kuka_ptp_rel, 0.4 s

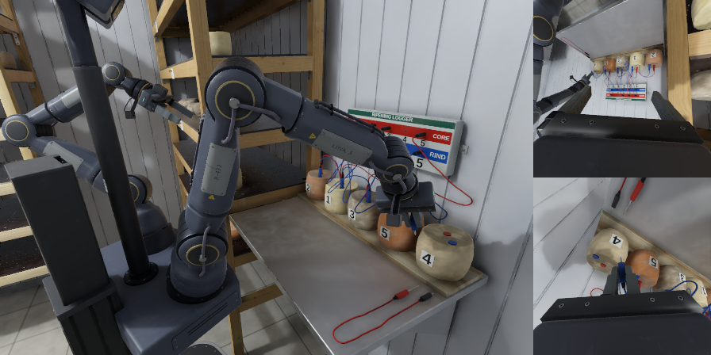R joints 34 5 -10 98 12 35 -74, 427 -539 1059, 56 -13 -82, -19 94 -27, 12. L joints -31 -39 8 113 4 64 -17, 229 103 1292, 52 -63 -58, 77 64 0, 110. Torso joints 519. Base. Camera -213 -681 1404, 67 65 -36, 68 -73 -5

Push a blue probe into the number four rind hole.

R: PTP_REL {A1 7.74, A2 4.26, A3 2.65, A4 -3.77, A5 33.07, A6 -8.47, A7 -8.59}
R: GRIP(0.5)
